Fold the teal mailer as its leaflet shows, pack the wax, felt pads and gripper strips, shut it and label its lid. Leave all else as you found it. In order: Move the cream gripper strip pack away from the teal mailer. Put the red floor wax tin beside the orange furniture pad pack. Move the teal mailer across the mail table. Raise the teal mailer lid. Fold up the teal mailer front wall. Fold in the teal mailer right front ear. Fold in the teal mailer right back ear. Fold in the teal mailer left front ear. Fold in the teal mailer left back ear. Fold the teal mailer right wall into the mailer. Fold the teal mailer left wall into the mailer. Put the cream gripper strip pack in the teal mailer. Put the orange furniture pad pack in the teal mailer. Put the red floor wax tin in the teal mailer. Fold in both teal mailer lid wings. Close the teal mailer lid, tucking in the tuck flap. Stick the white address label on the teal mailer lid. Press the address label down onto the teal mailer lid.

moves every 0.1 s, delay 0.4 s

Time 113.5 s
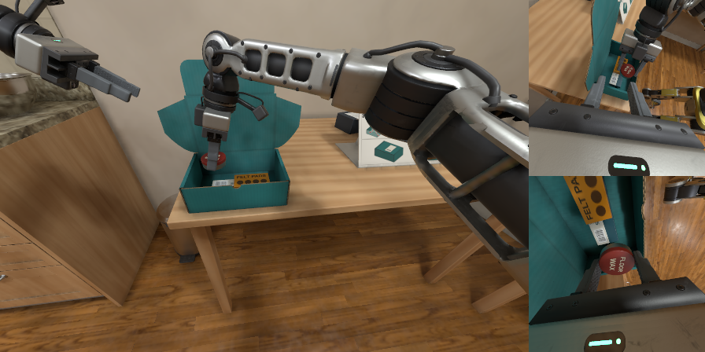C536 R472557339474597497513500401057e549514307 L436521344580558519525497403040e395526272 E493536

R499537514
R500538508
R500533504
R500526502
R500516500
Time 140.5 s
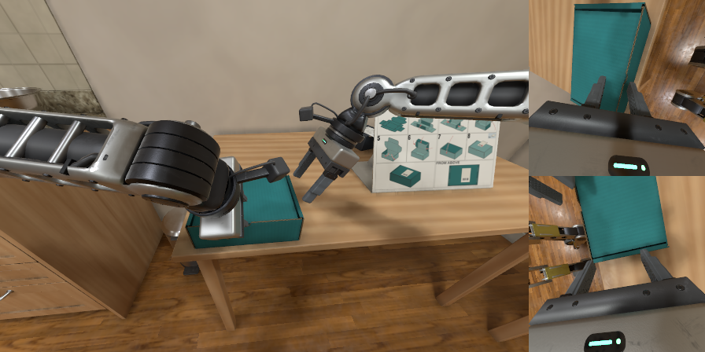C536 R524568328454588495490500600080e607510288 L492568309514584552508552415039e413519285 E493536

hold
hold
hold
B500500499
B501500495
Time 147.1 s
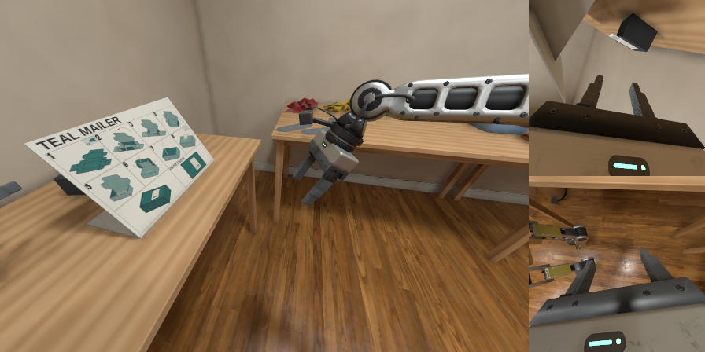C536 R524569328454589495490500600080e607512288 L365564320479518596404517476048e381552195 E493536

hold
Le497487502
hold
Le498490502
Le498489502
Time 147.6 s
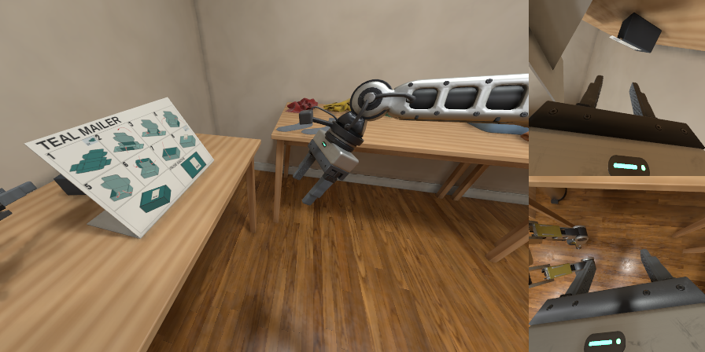C536 R524569328454588495490500600080e607512288 L365565322480517596404515477048e379547197 E493536

hold
Le498490503
hold
Le498489503
hold
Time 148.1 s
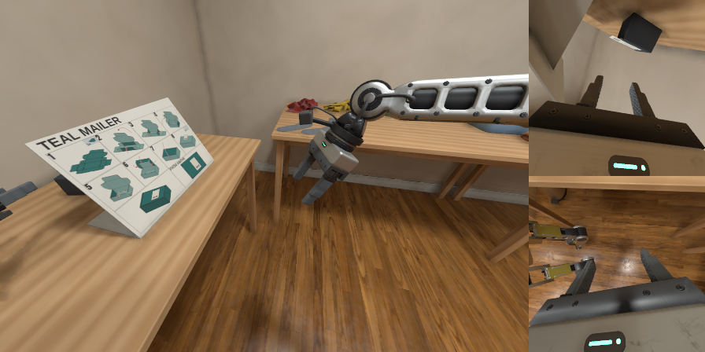C536 R524569328454588495490500600080e607512288 L365565322480517596404515477048e378542198 E493536

Le498490502
hold
Re500501500 Le499489503
hold
Re500500500 Le499490504
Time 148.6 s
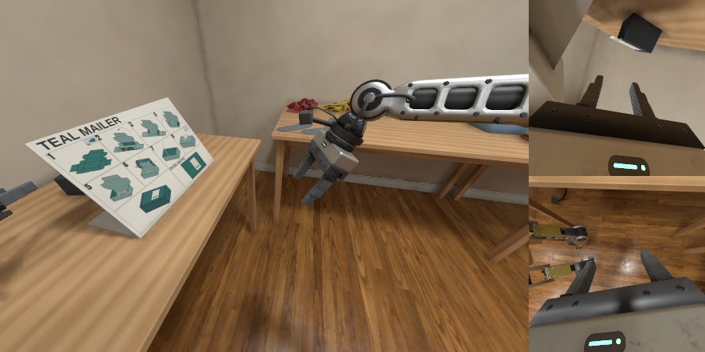C536 R524569328454588495490500600080e607512288 L365565322480517596404515477048e378537199 E493536

hold
L499503503500500501500e499492507
L497515522503502505500e494504527
L496530542504504510503
L499535552505505511500
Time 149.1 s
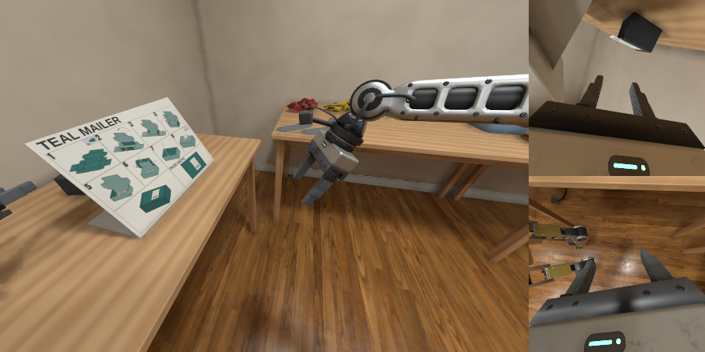C536 R524569328454588495490500600080e607512288 L365565322480517596404515477048e377532201 E493536

L501530549505504510500
L501520532503503506500
L500510514
L499502503500500501500
hold
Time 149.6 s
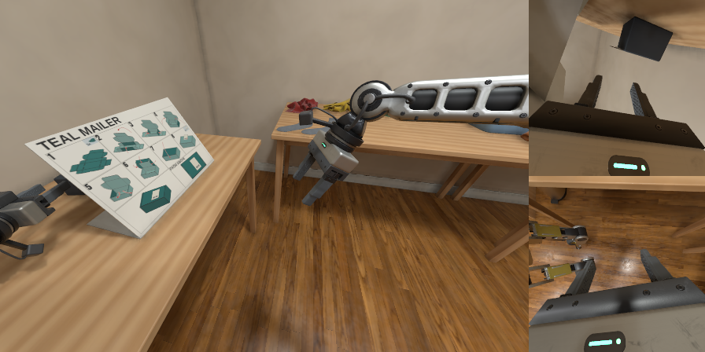C536 R524569328454589495490500600080e608512288 L364578342484507598401502484051e375541224 E493536

hold
hold
hold
L500499498
hold
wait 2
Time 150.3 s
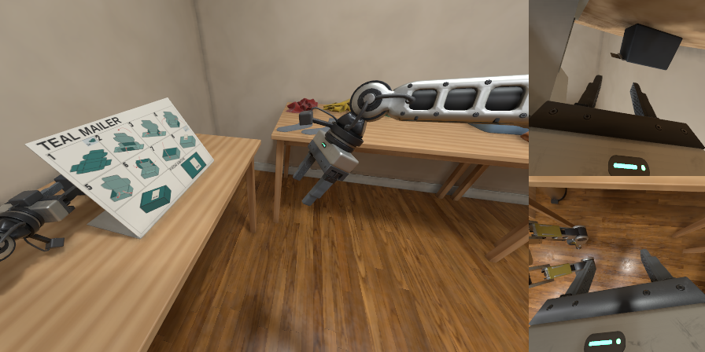C536 R524569328454588495490500600080e607512288 L364581345485506599401500485051e375543228 E493536

L499500506498500515495
L498500513496501530491
L498500516495502536500
L498500515495502536497
L499500515495501536500
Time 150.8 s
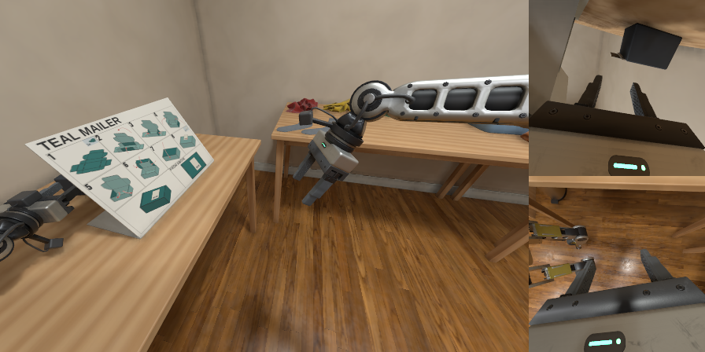C536 R524569328454588495490500600080e607512288 L364580346485506599401492485046e375543228 E493536

L500502514494501536500
L500503513494502536500
L500504513494503536495
L501507514495502536500
L501509515495502535500e506502520
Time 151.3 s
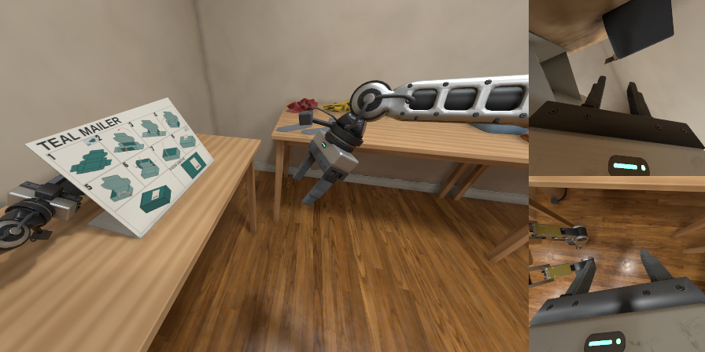C536 R524569328454589495490500600080e607512288 L363581354483506598428431492039e376545235 E493536

L502511520495502533500
L501511525496502528496
L500510525497501516500
L497504521
L497500514
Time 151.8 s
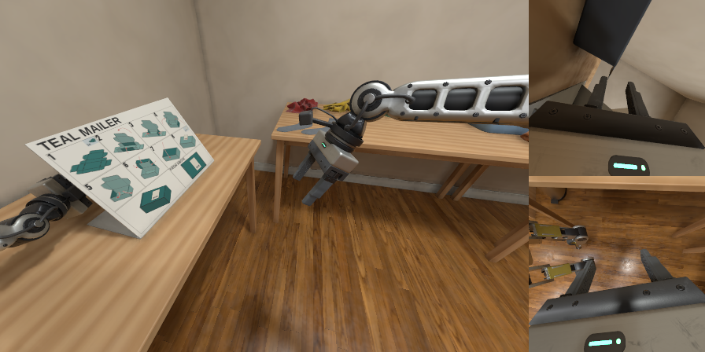C536 R524570328454588495490500600080e607512288 L363585363484506599484401503034e379547245 E493536

L498500508500500500470
hold
L500500501
hold
L499498501500499498500
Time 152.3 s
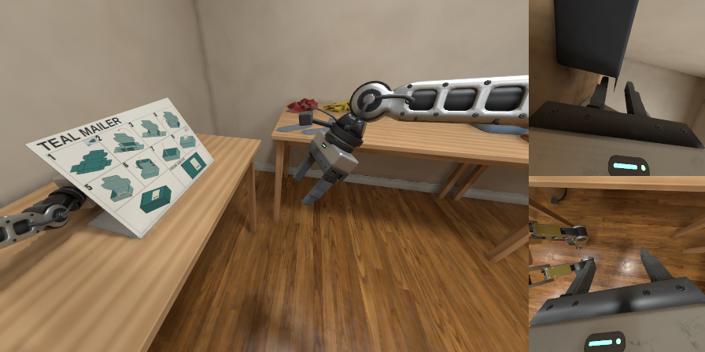C536 R524570328454589495490500600080e607512288 L362587372484506599499400506000e384550255 E493536

L496488501502499488500
L492478500504499476500
L488475500505498469500
L489478501505498466500
L488479500505498465500
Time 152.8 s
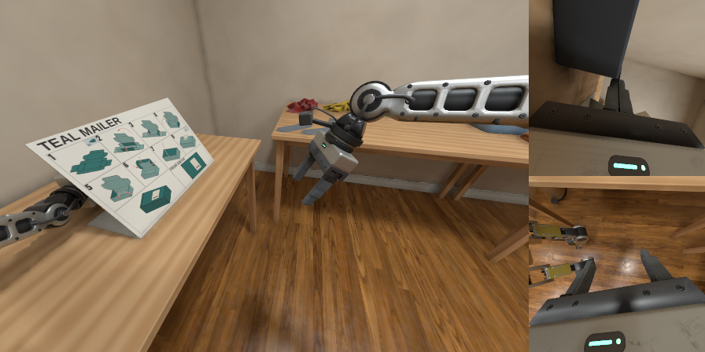C536 R524570328454588495490500600080e607512288 L362585372484506599492400505000e384550255 E493536

L488479498505497465500
L490477497506497463500
L493475496506498463500
L493473494506498465500
L494471491505498468500
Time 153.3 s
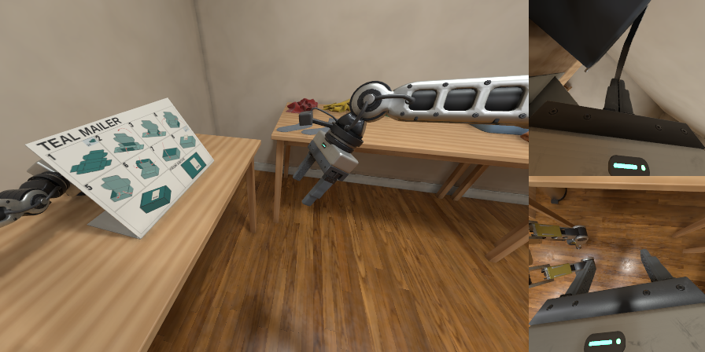C536 R524570328454588495490500600080e607512288 L356573372484506598437423494000e382545252 E493536

L497470484504498475500e490487480
L501472480503499482500
L502482484501500490500
L501491493500500496500
L501499498500500499500
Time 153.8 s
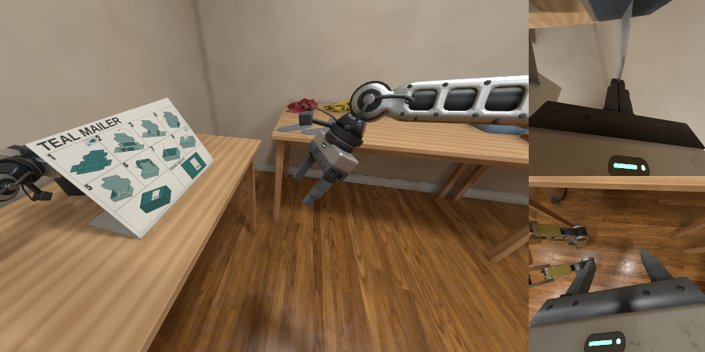C536 R524569328454588495490500600080e608512288 L353558367483506598405473485000e378539245 E493536

L501500500
hold
hold
hold
hold
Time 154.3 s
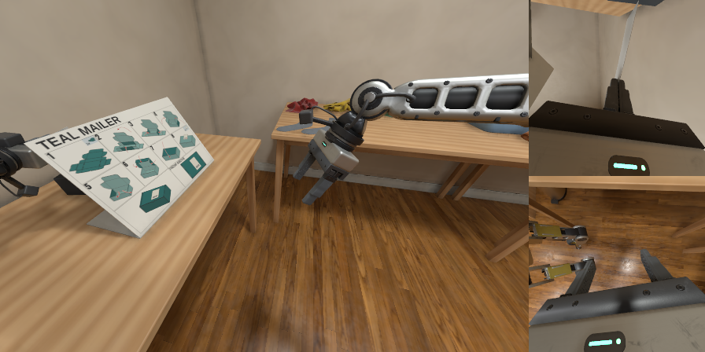C536 R524569328454588495490500600080e607512288 L353553363484506598403483485000e376536239 E493536

B499500504
B498500512
B496500521
R499500500 L499500499 B495500529
B494500536
L499500499 B492500544
B491499551
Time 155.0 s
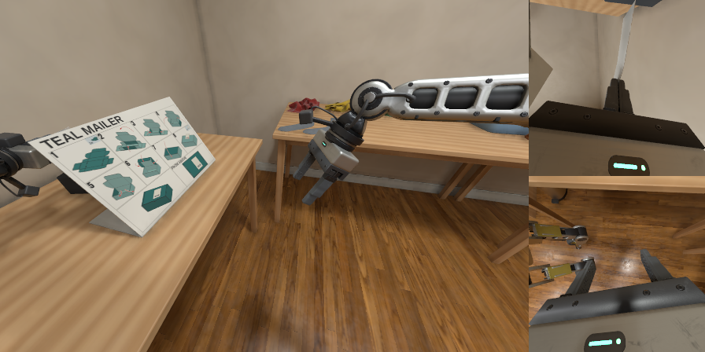C536 R524569328454588495490500600080e607512289 L353553363484506598403482485000e376537238 E493536

B490499558
L500499499 B489499564
R499500500 L499500499 B488500569
B487499573
B486499577
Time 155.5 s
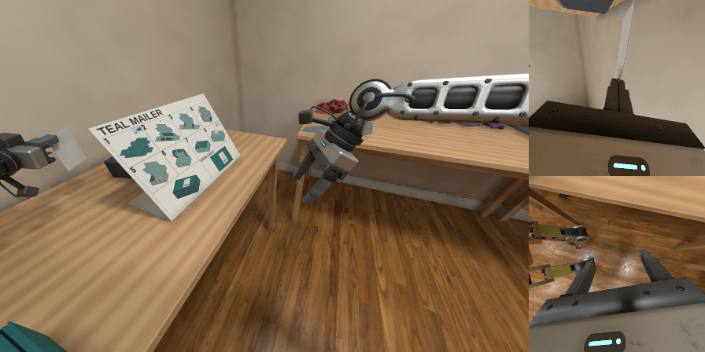C536 R524569328454589495490500600080e606512290 L353553363484506598403482485000e376537236 E493536

B486499580
B485499582
B485499583
B485499584
B486499583
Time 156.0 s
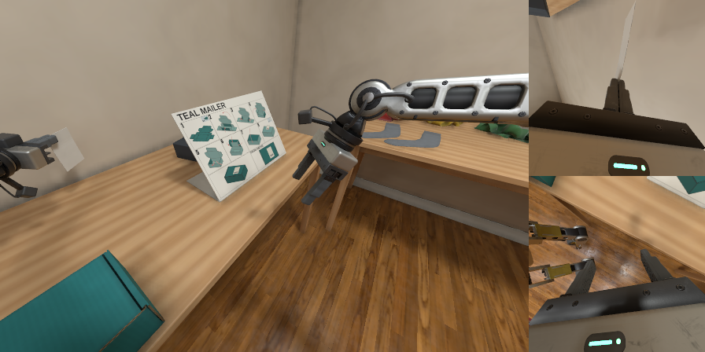C536 R524569328454588495490500600080e605512290 L353553362484506598403482485000e376537234 E493536

L500500500 B486499581
B486499579
B486499576
B487499572
B488499568
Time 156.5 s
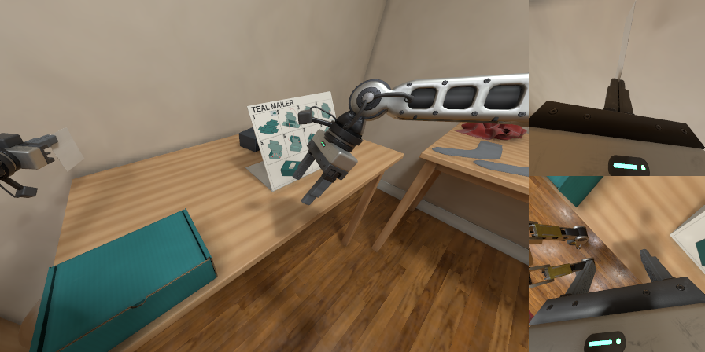C536 R524569328454589495490500600080e605512290 L353553362484506598403483485000e376537234 E493536

B489499562
L500500501 B490499556
B492500549
L501500501 B493500542
B494500534
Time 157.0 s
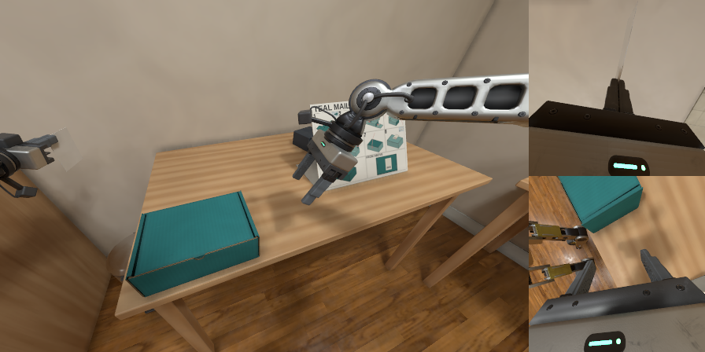C536 R524569328454589495490500600080e606512290 L353553362484506598403483485000e376537235 E493536

R501500500 B495500526
L501500501 B497500518
R501500500 B499500510
R501500500 L501500502
hold
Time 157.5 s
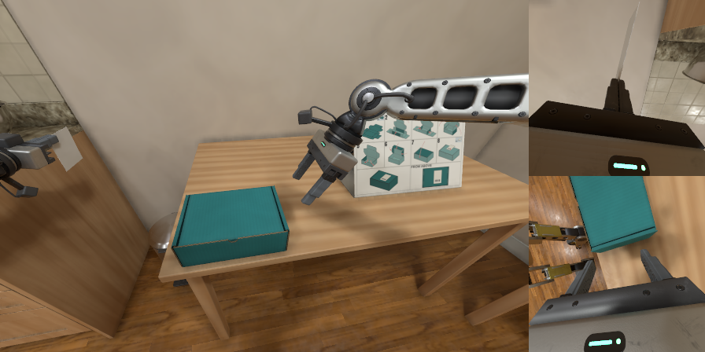C536 R524569328454589495490500600080e607512288 L353553363484506598403483485000e376537239 E493536

hold
hold
L521498496498503501500
L542496492497507501500
L552494489496509502500
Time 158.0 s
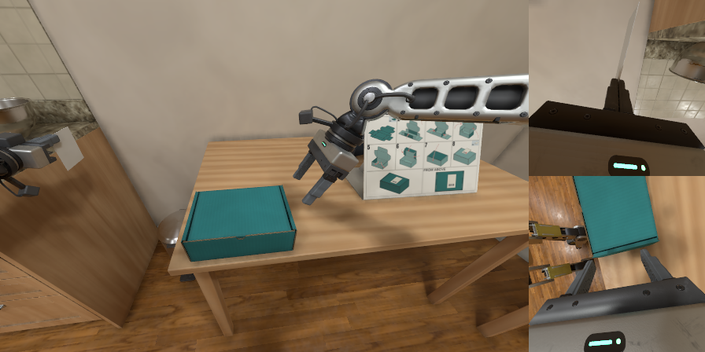C536 R524569328454589495490500600080e607512288 L353553363484506598403483485000e376537239 E493536

L558497488496511502500
L566497487496514502500
L569498486496517503500
L563498487497518503500
L548500490499515502500
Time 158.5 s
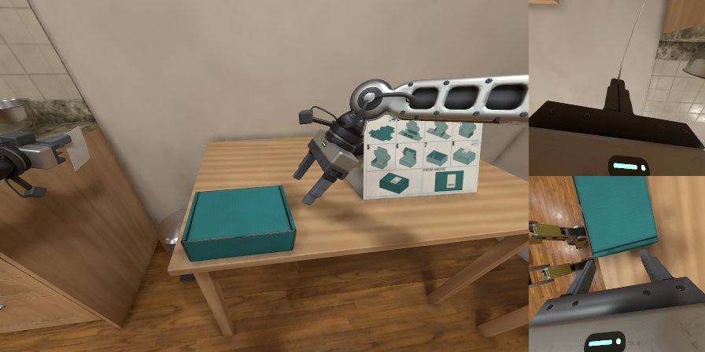C536 R524569328454588495490500600080e607512288 L371551360494510599402480496000e376529234 E493536

L535500493501513501500
L530500494502512501500
L529499494502511501500
L529498494502511501500
L525499494502510501500
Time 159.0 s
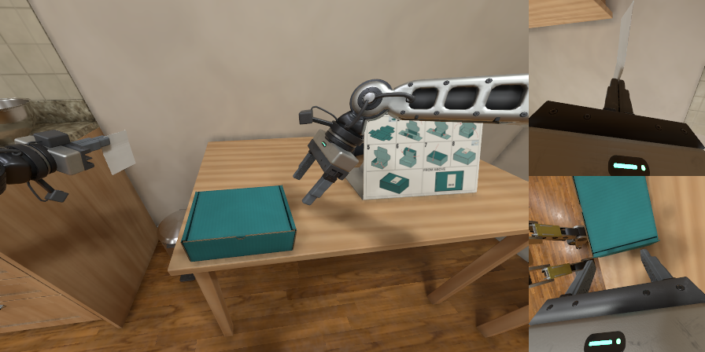C536 R524569328454588495490500600080e607512288 L402550354521515597406476524000e375529232 E493536

L521499495502509501500
L521498495503509501500
L521498495503510501500
L520499495503510501500
L520498496503509500500
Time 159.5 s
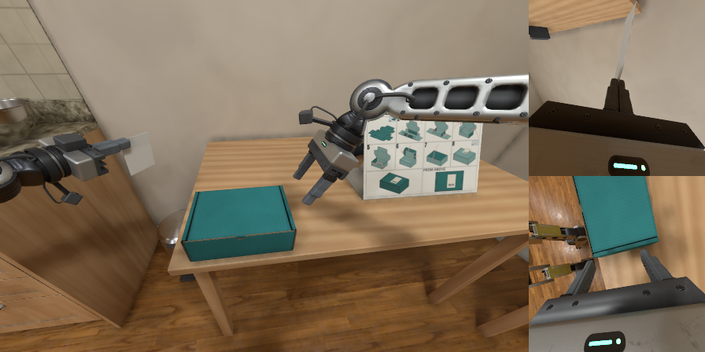C536 R524569328454588495490500600080e607512288 L415551351538513592412473540000e375537232 E493536

L523499495503510500500
L539499490505518502500
L558499485508527503500
L565499483508529502500e512519529
R499500501500500499460 L561499483506527502500
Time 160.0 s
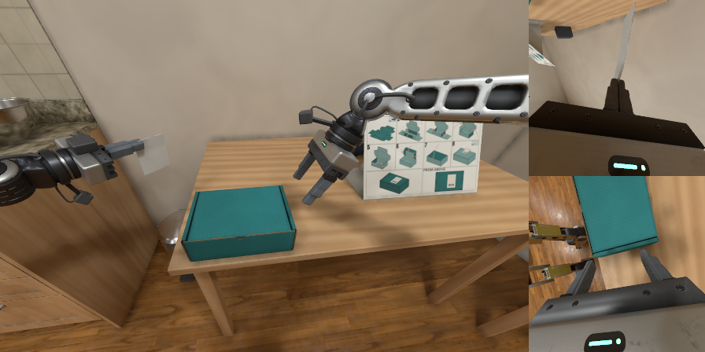C536 R524569328454588495490500600080e607512288 L427550349554509584422469554000e376546234 E493536

R489498505501499493500 L557501483504523503500
R478496510502498486460 L553505484503520504500
R472495514502498482460 L549508486502518504500
R473495514502498483462 L546509487502517503500
R482497508501499489500 L542511488502515503500
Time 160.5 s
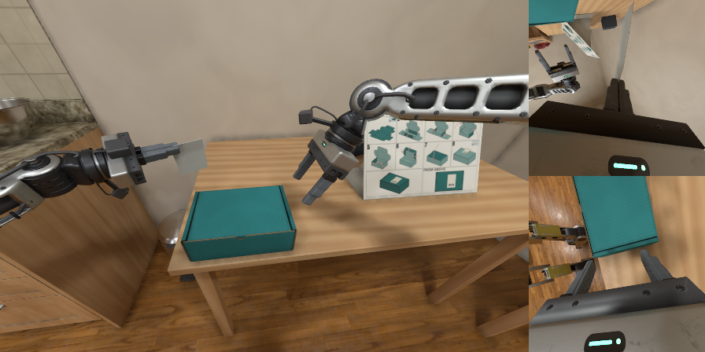C536 R524569328455589495490500600063e604510290 L457549341586504551455459579000e382554248 E493536

R493499503 L537510489501512503500
L525507493500507502500
L511503497500503501500
L502502499
Le498495500
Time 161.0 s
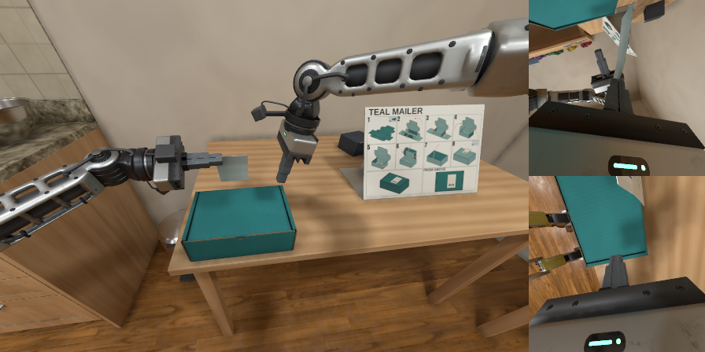C536 R512567333479598497487500599000e585502298 L481553335597507525481454587000e390558260 E493536

hold
hold
hold
hold
hold
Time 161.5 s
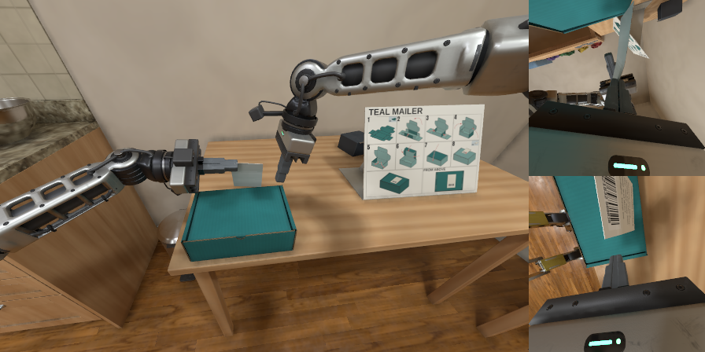C536 R512567334479598497487500599000e584502298 L487556333598509518489453588000e392558264 E493536

R500500501
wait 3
L499509501
L498517501
L499518495498499500500
L501514488496499499500
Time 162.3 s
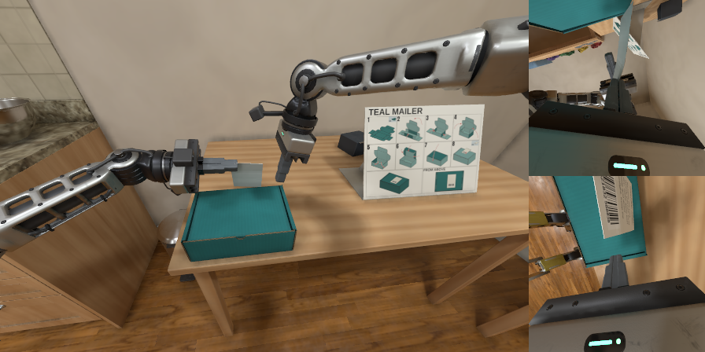C536 R512567334479598497487500599000e584502298 L487556333598509518488453588000e392558264 E493536

L502513484493500499500
L502514484489500499500
L502515486483500498500
L501517489479500497500
L501518492477500497500
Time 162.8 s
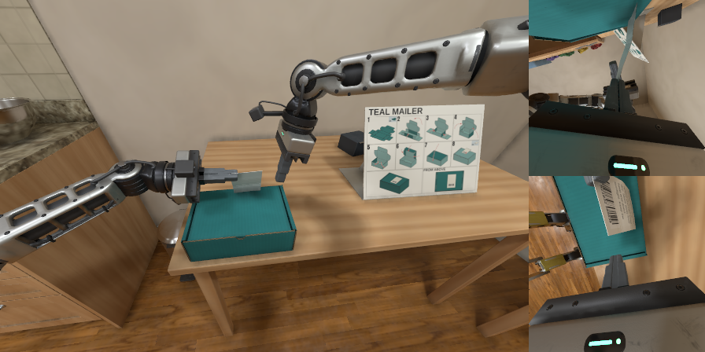C536 R512567334479598497487500599000e584502298 L487562331598509519487456589000e392561261 E493536

L501517494478500497500
L500511497486500498500
L500505499494501499500
hold
hold
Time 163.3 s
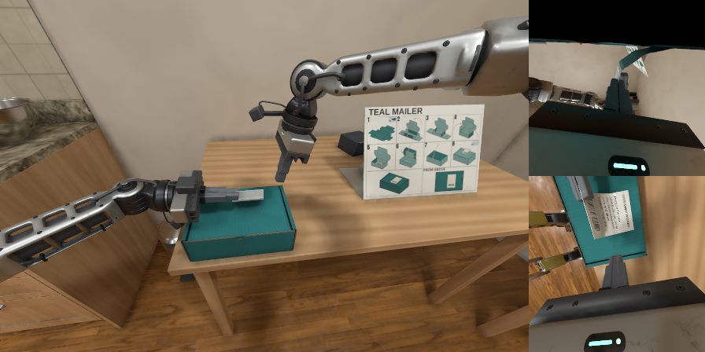C536 R512567334479598497487500599000e584502298 L488572324598510515486491599000e390562258 E493536

hold
R484506506500500498500 L500500500
R468513512501499497500
R464517512501499496500
R470518509501500495500
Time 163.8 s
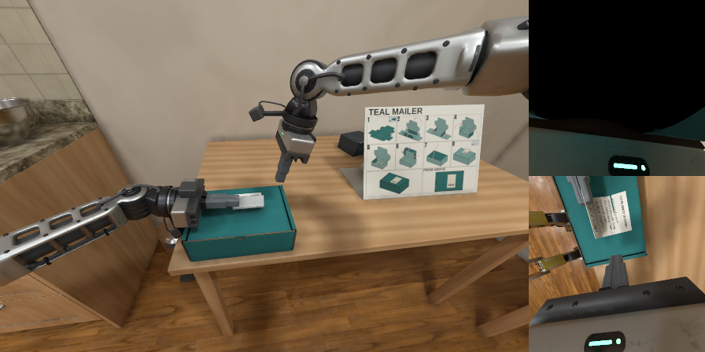C536 R512567334479598497487500599000e584502298 L488574323599510513486500599000e390563258 E493536

R476520505501500494500
R480522502501500493500
R486522500501500494500
R491520499501500495500
R496517500
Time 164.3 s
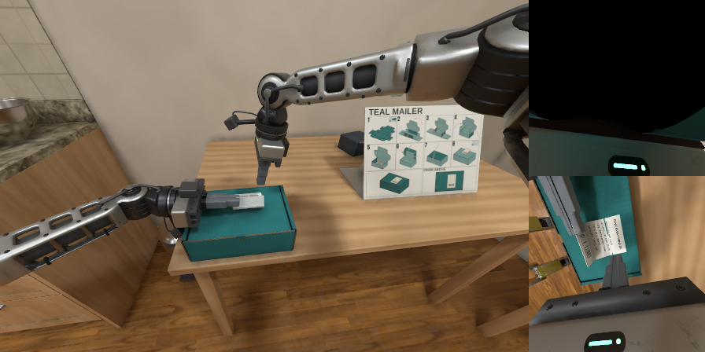C536 R499573338485599498486500599000e568505304 L488574323599510513487500599000e390563258 E493536

R499513500
R500507500
L500500500500500500518
hold
hold
